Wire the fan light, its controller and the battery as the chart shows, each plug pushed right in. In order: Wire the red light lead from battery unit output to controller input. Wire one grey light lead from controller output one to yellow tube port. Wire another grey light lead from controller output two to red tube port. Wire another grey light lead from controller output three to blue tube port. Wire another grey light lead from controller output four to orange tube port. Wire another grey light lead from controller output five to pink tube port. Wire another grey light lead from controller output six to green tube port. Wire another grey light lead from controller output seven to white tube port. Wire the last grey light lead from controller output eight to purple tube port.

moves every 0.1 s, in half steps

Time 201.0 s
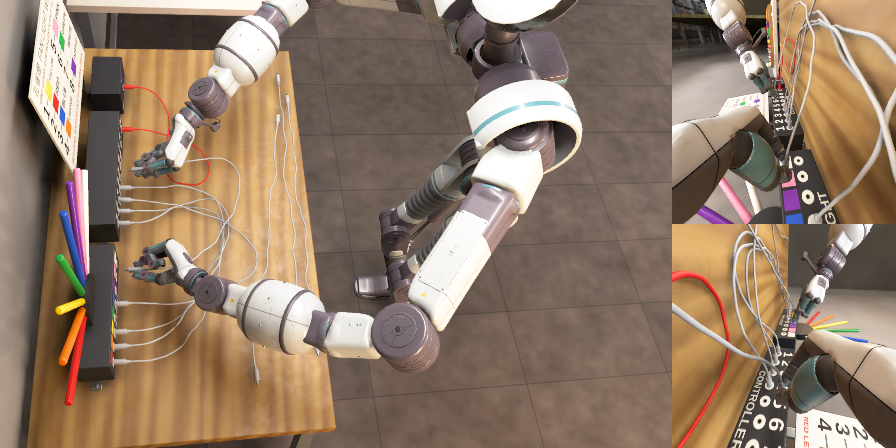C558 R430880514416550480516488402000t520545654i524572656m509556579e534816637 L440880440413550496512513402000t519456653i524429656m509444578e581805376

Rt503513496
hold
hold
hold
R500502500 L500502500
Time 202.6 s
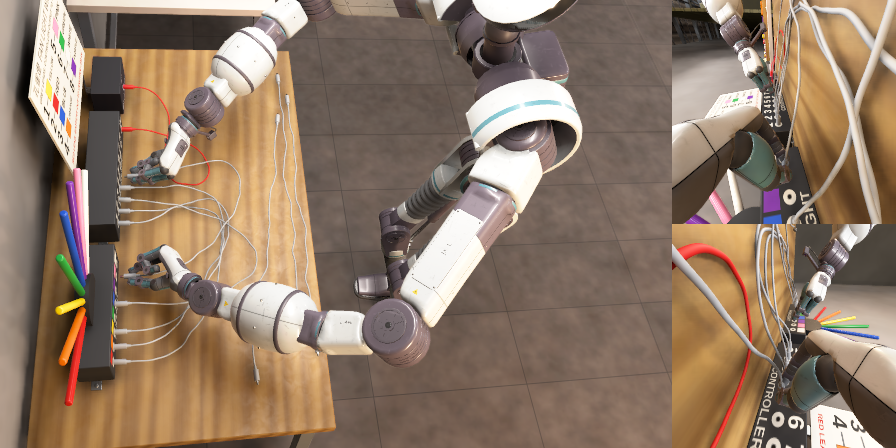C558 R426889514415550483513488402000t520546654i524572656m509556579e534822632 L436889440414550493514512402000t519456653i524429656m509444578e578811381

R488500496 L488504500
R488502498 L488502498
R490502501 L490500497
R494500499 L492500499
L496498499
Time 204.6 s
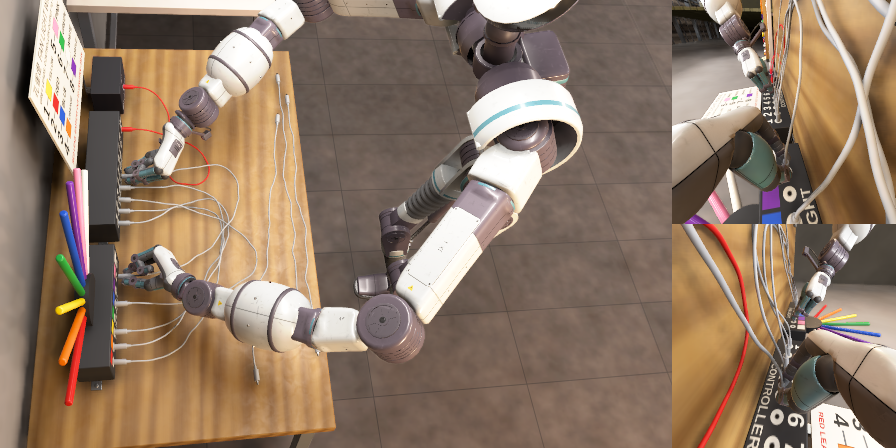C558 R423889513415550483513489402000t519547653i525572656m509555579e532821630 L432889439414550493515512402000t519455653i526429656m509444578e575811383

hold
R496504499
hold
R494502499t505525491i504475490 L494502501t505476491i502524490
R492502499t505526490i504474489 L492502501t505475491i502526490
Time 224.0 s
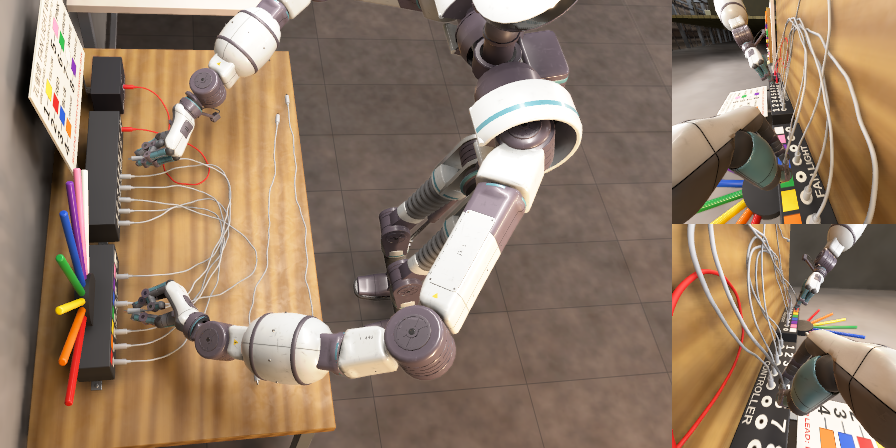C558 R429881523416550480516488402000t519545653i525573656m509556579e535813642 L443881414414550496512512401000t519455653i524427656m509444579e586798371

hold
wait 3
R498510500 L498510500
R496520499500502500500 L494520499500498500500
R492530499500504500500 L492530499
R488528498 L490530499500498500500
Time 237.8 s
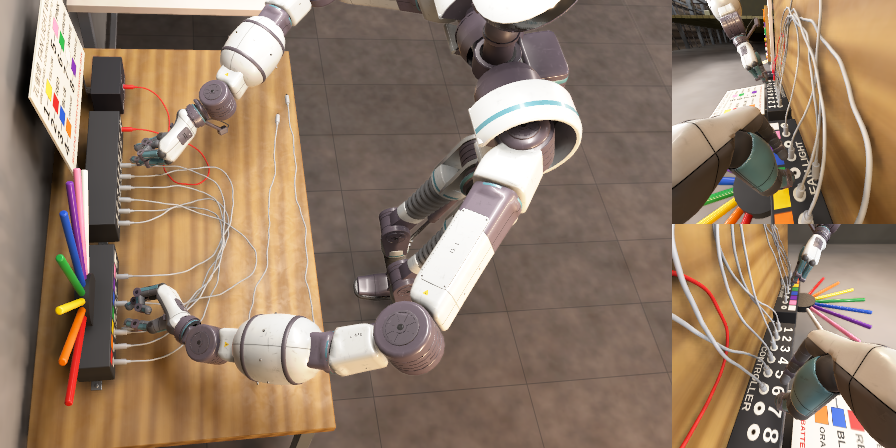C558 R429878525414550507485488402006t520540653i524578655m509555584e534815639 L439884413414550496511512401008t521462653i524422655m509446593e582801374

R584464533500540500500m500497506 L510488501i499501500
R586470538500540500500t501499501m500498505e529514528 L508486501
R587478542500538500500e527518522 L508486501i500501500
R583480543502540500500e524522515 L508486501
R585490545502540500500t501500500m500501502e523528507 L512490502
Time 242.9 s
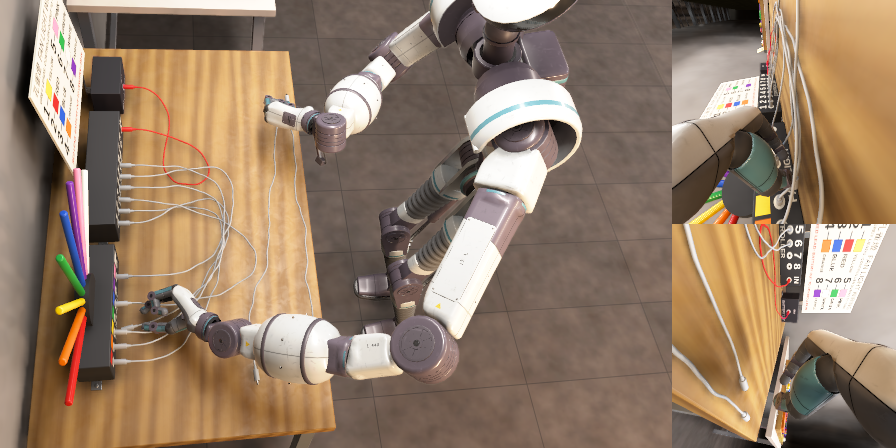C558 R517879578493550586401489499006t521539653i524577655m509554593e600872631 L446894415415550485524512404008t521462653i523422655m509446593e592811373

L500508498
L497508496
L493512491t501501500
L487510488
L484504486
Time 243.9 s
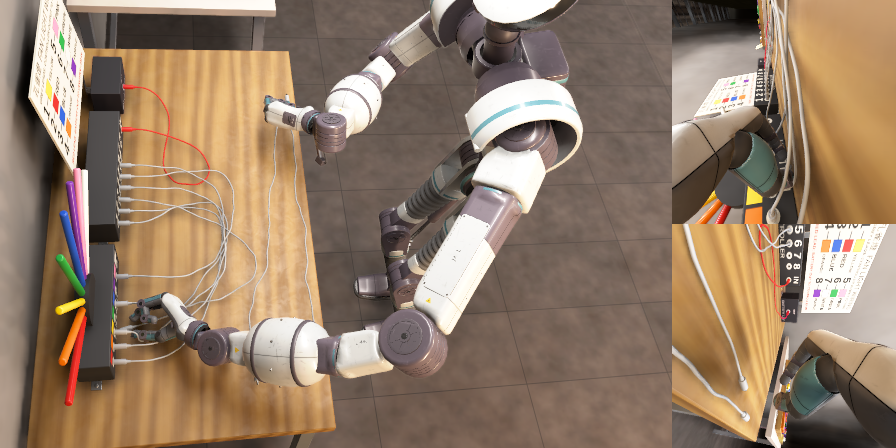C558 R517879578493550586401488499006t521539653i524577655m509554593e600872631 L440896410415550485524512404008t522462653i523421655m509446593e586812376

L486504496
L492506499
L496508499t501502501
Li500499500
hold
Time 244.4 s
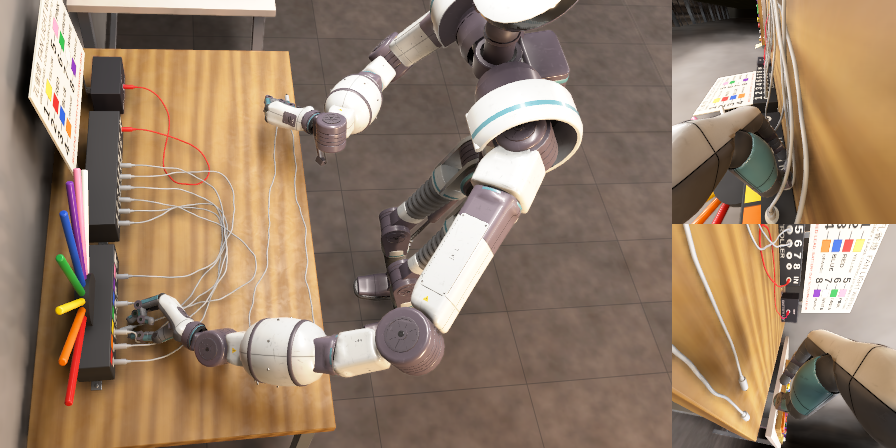C558 R517879578493550586401488499006t521539653i524577655m509554593e600872631 L439897410415550485524512404008t520462653i523422655m509446593e585812377

L496506497
Lt503502501
hold
L496502497t504502501
L494498497
L490498497t505503500
L488502496
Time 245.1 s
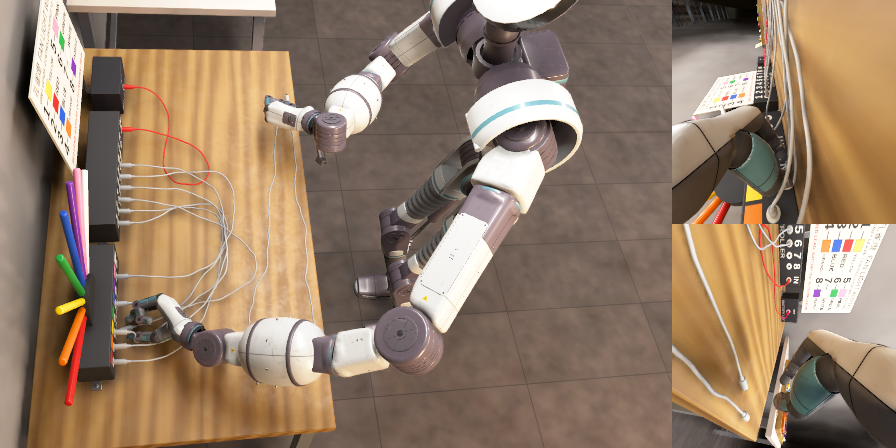C558 R517879578493550586401488499006t521539653i524577655m509554593e600872631 L438896410415550485524512404009t522463653i523421655m509446593e584812377

L492506497
L498510498
Lt502502501
hold
hold
L498510500t501499501i500504500
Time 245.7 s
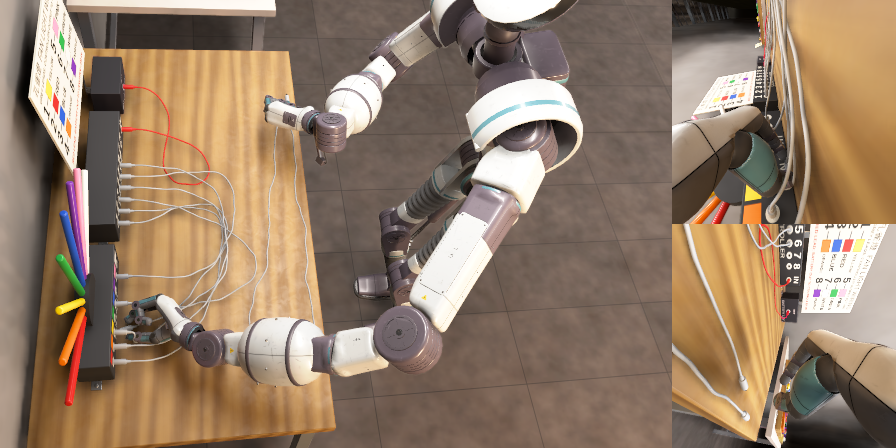C558 R517879578493550586401488499006t521539653i524577655m509554593e600872631 L438897409415550485524512404008t521462653i523421655m509446593e584812378

Lt500496500i500505500
Lt501495500i501506500
Lt502494500i501506500
L496506499i501506500
Lt503494500i501506500
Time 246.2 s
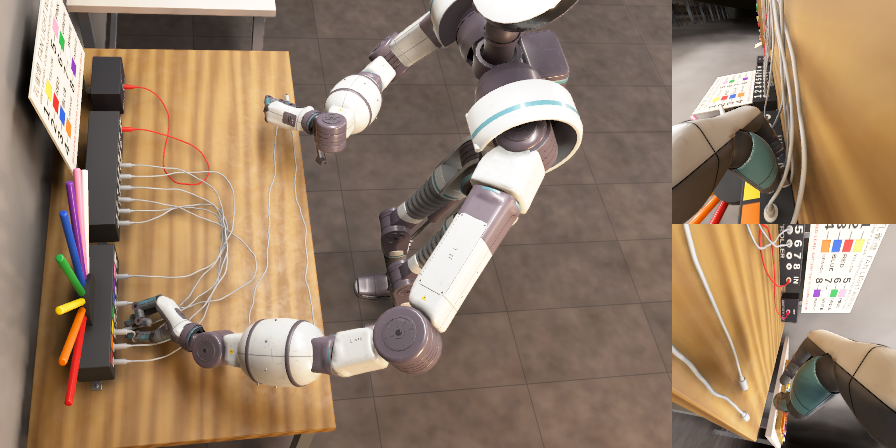C558 R517879578493550586401488499006t521539653i524577655m509554593e600872631 L438897409415550485524512404001t519458654i524428656m509446593e584812378

Lt503495499i501506499
Lt503486496i502513495m500500497
Lt504479493i503521492m500501496
Lt504477493i504522492
Lm500500496
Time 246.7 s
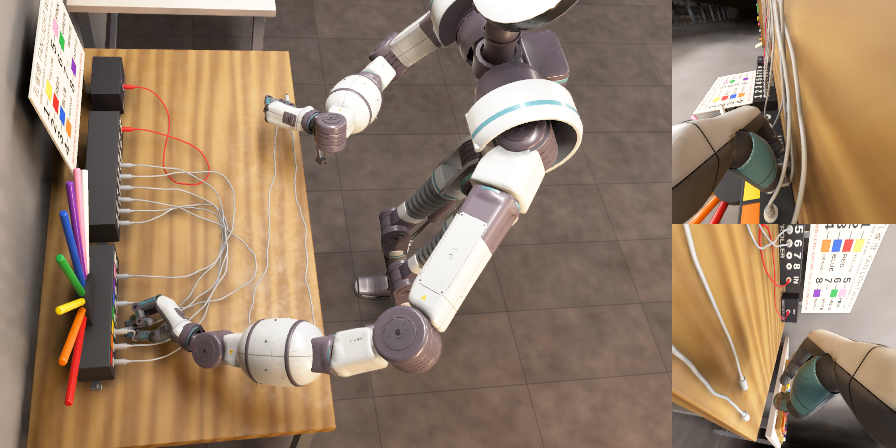C558 R517879578493550586401488499006t521539653i524577655m509554593e600872631 L438897409415550485524512404000t519456653i524430656m509447589e583812378

Lm500500496
Lt504479493m500500496
Lm500500496
hold
Lm500500496
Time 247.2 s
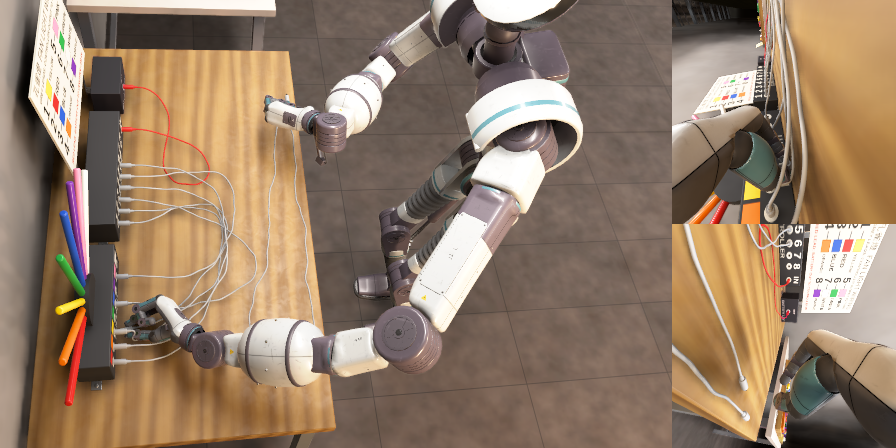C558 R517879578493550586401488499006t521539653i524577655m509554593e600872631 L438897409414550485524513404000t519456653i525430656m509446583e584812378

hold
Lm500499497
L500506502
L509504507498506498500
L519502513498510498500m500499499
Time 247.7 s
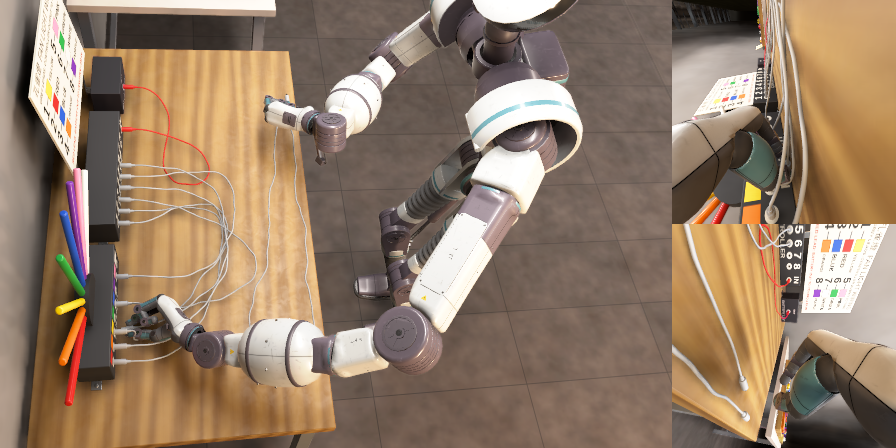C558 R517879578493550586401489499006t521539653i524577655m509554593e600872631 L439897410414550487522512403000t519456653i525430656m509445580e584812377

L524500517498512498500
L526500518498512500500
L524500517498514500500
L522498515500512498500t505482494i502519493
L513490510500508498500t505484495i501517494
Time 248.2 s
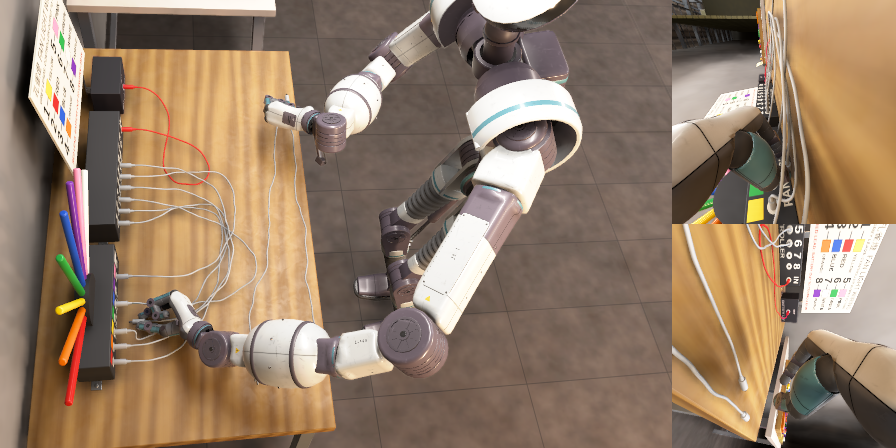C558 R517879578493550586401488499006t521539653i524577655m509554593e600872631 L445896415414550495512511401000t517456653i525431656m509444579e585808375

L506478503t505489497i501511496m500499499
L500460500
L500450500
L500440500
L500438500
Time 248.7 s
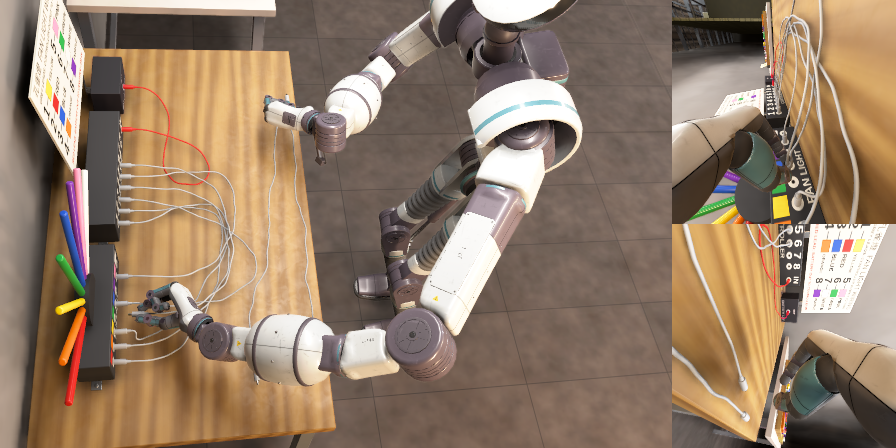C558 R517879578493550586401488499006t521539653i524577655m509554593e600872631 L445883415414550496511511401000t518457653i525430656m509444578e587801371

L500460500
hold
hold
hold
L502490502
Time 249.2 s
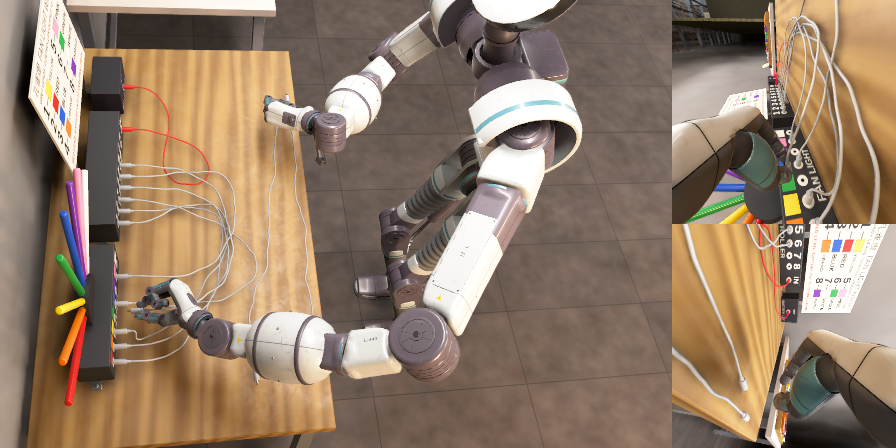C558 R517879578493550586401489499006t521539653i524577655m509554593e600872631 L445880415414550496511511401000t518457653i525430656m509444578e588797370

L505480507
L504466519e503476492
L498458534502500500500e497474496
L486454559506500501500
L478462578508500501500
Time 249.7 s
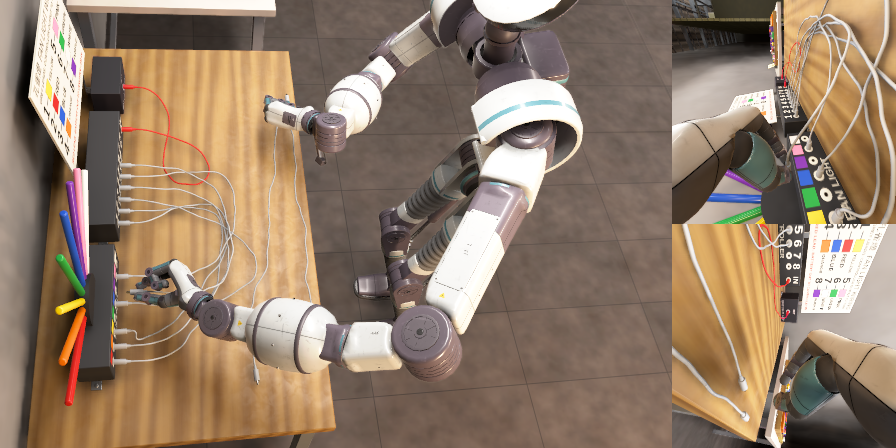C558 R517879578493550586401488499006t521539653i524577655m509554593e600872631 L444870425413550497511514402000t518457653i525430656m509444578e588793369

L470472593508500499500
L463478596508500501500
L463486598508500501500
L465496596508500501500t504487497i501512496
L461500596508500501500t504488497
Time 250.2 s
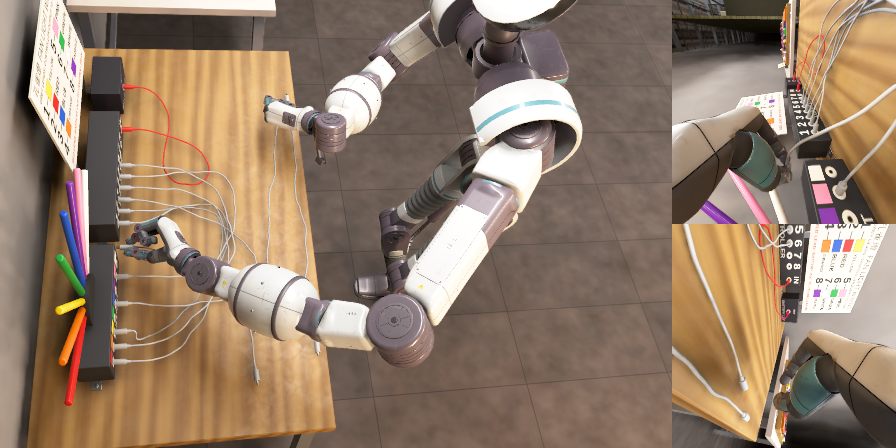C558 R517879578493550586401488499006t521539653i524577655m509554593e600872631 L434866450413550501511521403000t518457654i525431656m509444578e577798377

L457508593508498501500t504487497
L453516583508498501500t504485496i502514496
L449524566506500503500t504483495i502516495
L454528540506500503500t505482494i503518493
L467530518t505480493i503520492
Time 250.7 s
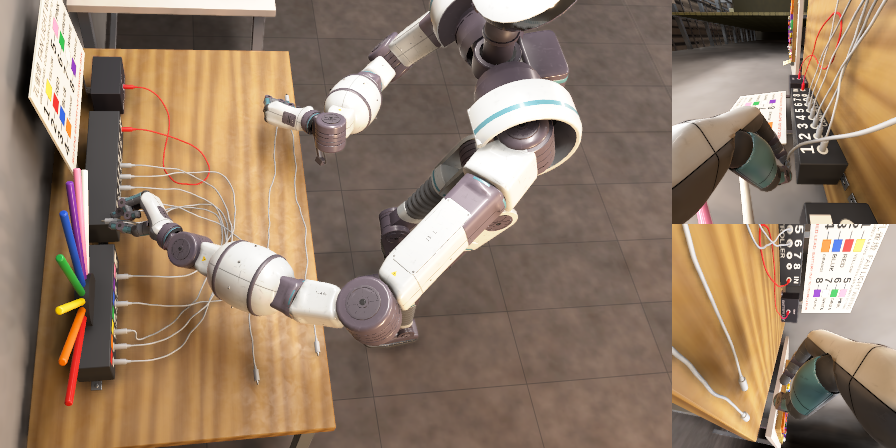C558 R517879578493550586401489499006t521539653i524577655m509554593e600872631 L422871468413549503511527404000t518457654i524431656m509444578e565810391

L481522504502500500500t506478493i504521492
L492510499t505480494i503517494
Lt505486496i502512496
L502502500t504488497i500510496
hold
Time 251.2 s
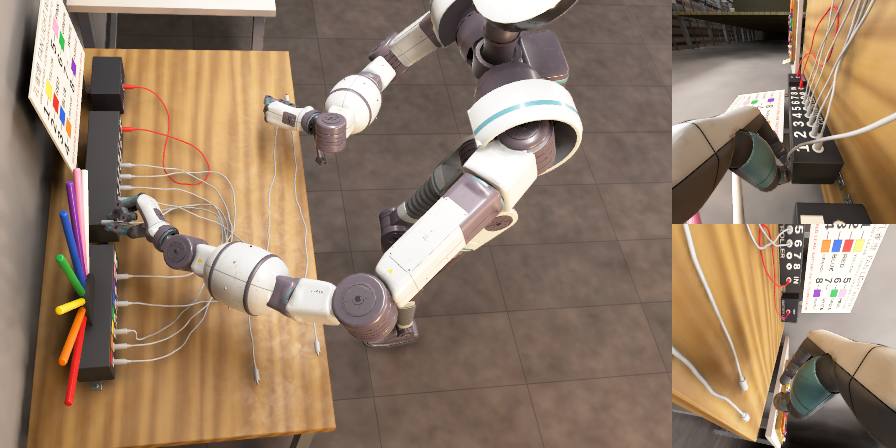C558 R517879578493550586401488499006t521539653i524577655m509554593e600872631 L420874468413549504511527404000t518457654i525431656m509444578e563812394

hold
L500506500508500501500t505489497i502510497
L502512500514500502500t504491498i501508498m500501501
L502516500t504492498i501507498m500501503
L500512498
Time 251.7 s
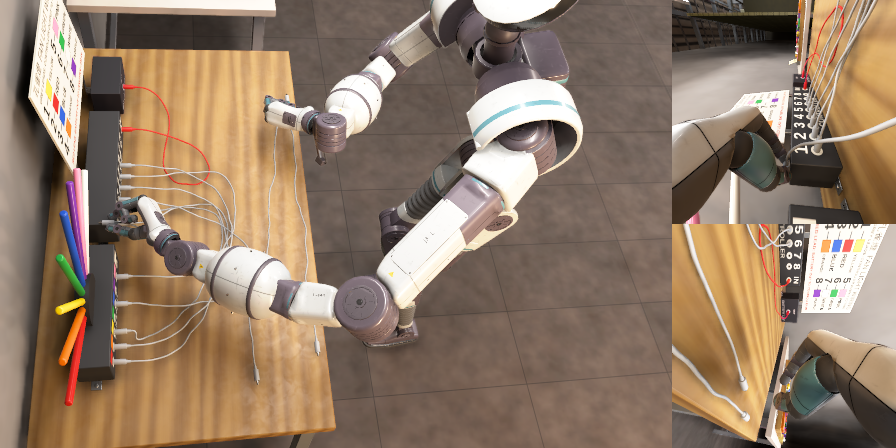C558 R517879578493550586401488499006t521539653i524577655m509554593e600872631 L420875468412548507511533406000t517456653i524430656m509445580e564816395

L500514500t505493499m500501503
L500514500t505494499i501507498m500501503
Lm500501503
Lm500500503
Lt506495499i501507498
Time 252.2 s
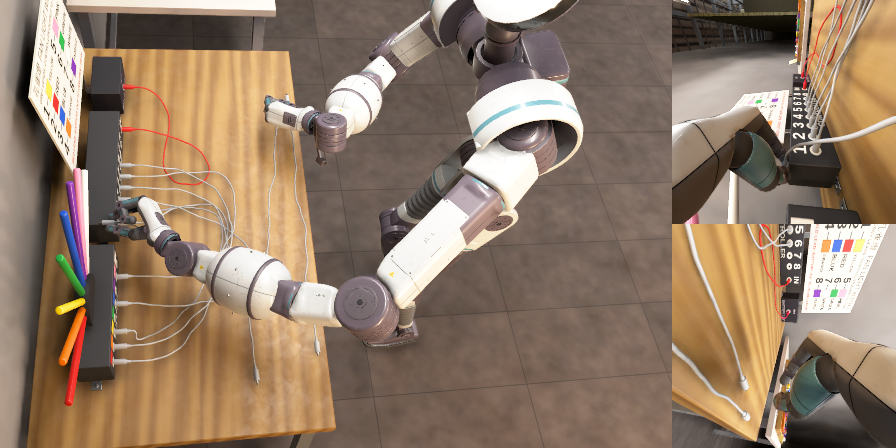C558 R517879578493550586401489499006t521539653i524577655m509554593e600872631 L420876468412548507511533406000t516456653i524429656m509446584e564817395

Lm500500502
Li501506498m500500502
Lt505495499m500500502
Lt505494499i501508498m500500502
Lt505488497i502515496m500500501
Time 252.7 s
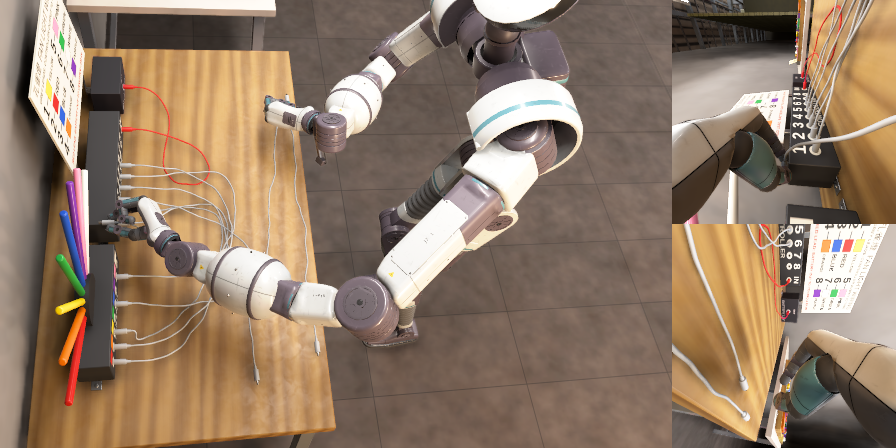C558 R517879578493550586401488499006t521539653i524577655m509554593e600872631 L420876468412548507511534406000t518457653i524429656m509446587e564817395

L500506500t506481494i504521492m500500498
L502500500t506477493i505525491m500500496
L508492497496498499500
L527486491494500499500i501523491m500500496
L547490482492500497500t506481494i495523490m500500496
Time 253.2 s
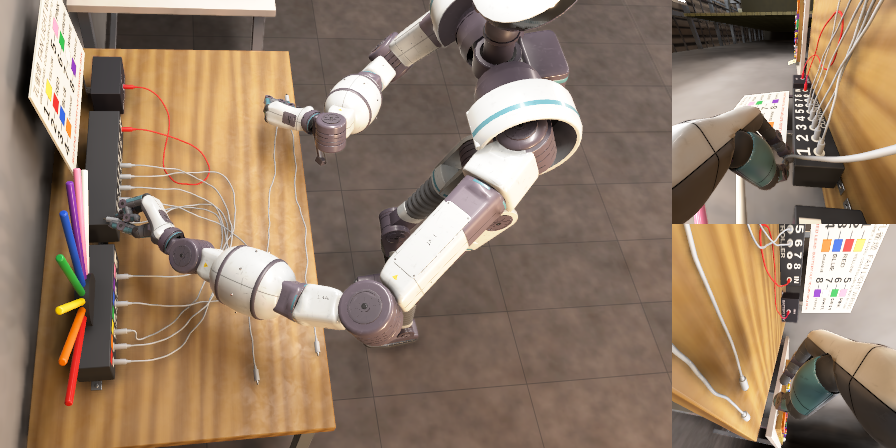C558 R517880578493550586401489499006t521539653i524577655m509554593e600872631 L423873468412548506511532406000t515451652i533432656m509446583e566815392

L554488457490500499500t511483494
L555488433490500499500t514481494m500499497
L552502414492500497500t514478493i504522491
L541504406492502499500
L531508401490502499500e532450460
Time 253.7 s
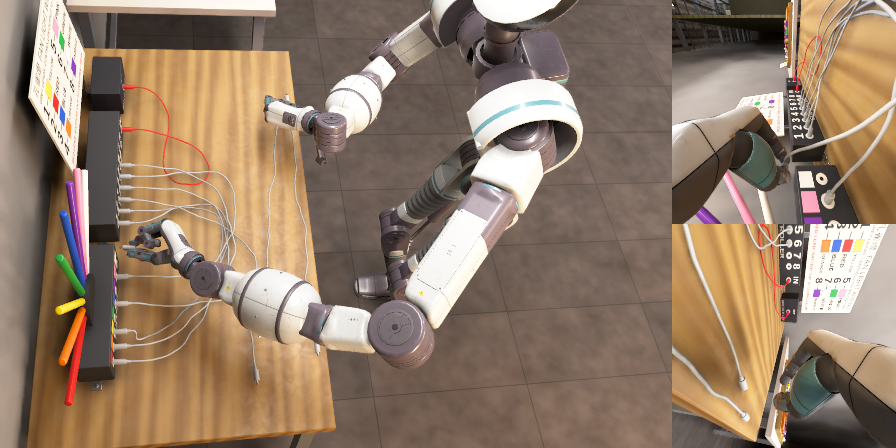C558 R517879578493550586401488499006t521539653i524577655m509554593e600872631 L437872447413549501512523403000t516457654i524431656m509444579e579807378

L525510400490500497500e527450465
L521510400492500497500e524458471
L519516402492500499500t508479493i503519493e523468477
L516520407492500499500t506485496i502513496e518476482
L511522417492500497500t505487496i502511496e513486490
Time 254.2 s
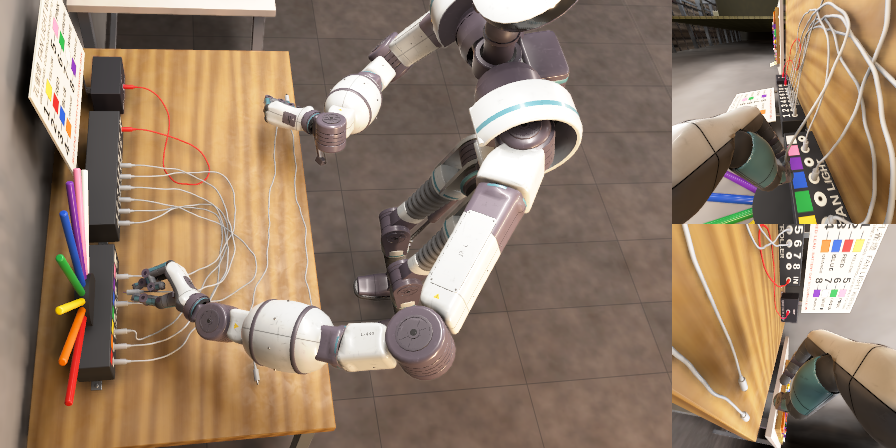C558 R517879578493550586401488499006t521539653i524577655m509554593e600872631 L442875423413549498512516402000t520457654i524430656m509444579e586797371

L508530441494500497500t504487496e506498497
L503528460494500499500t503487496
L500526482t502487496
L499512494
hold
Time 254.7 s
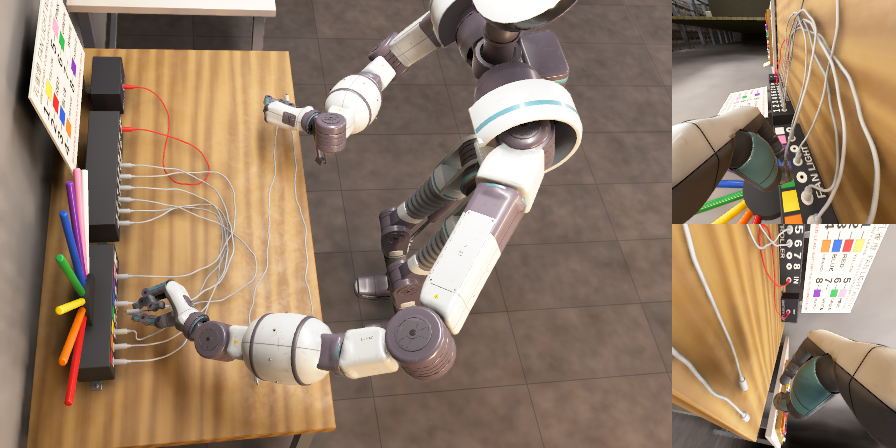C558 R517879578493550586401488499006t521539653i524577655m509554593e600872631 L443881414414550496511512401000t521457654i524430656m509444579e587798371

hold
hold
hold
Lt501487496
hold
hold
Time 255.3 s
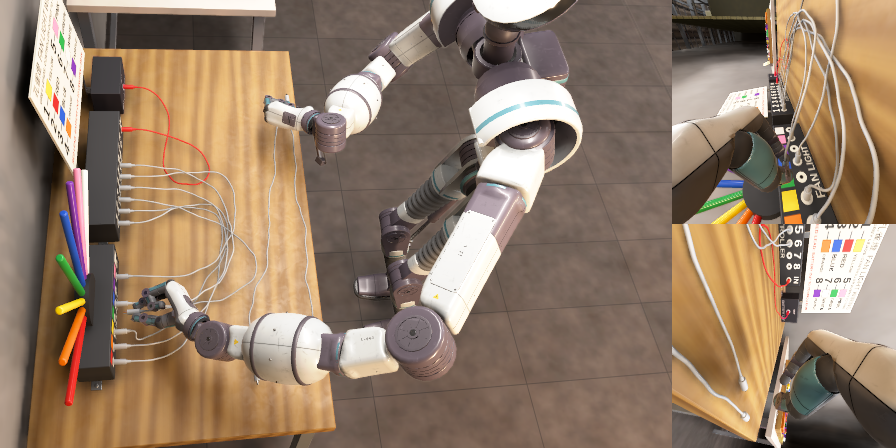C558 R517879578493550586401488499006t521539653i524577655m509554593e600872631 L443881414414550496512512401000t520457654i524430656m509444579e587798371

L498510502500498500500
L494522501
L492530501500498500500
L488528500500496500500
L490528501
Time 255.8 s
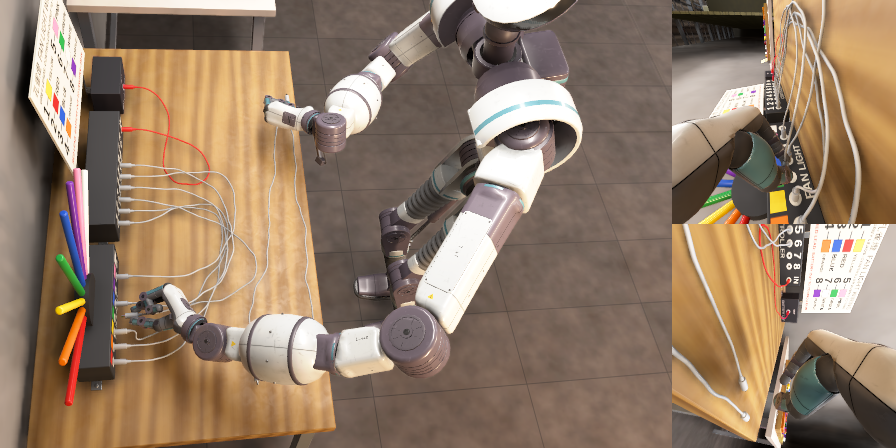C558 R517879578493550586401489499006t521539653i524577655m509554593e600872631 L441887414414551494514512402000t520457654i524430656m509444579e585802373

L488520500500498500500
L486510498t501488497i502513496
L488506498
L488502496
L488500498
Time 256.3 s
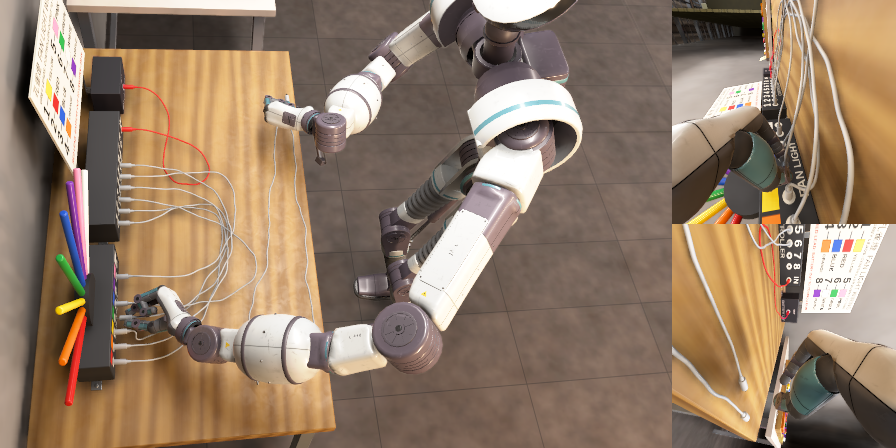C558 R517879578493550586401488499006t521539653i524577655m509554593e600872631 L438889413414550494514512402000t518457654i525430656m509444579e582805376

L490500501
L494500499
L494500499t502485496i502514495
Lt502483495i502516494
Lt502481494i503518493
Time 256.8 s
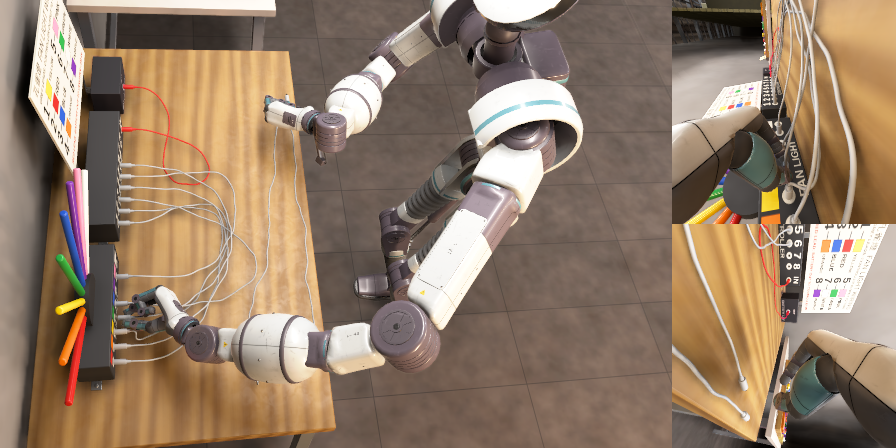C558 R517879578493550586401488499006t521539653i524577655m509554593e600872631 L437889413414551493515512402000t518457654i524431655m509444579e581805376

Lt503479494i504520493
Lt503476492i504523491
L494500497
L492500497
L490500499t505477492
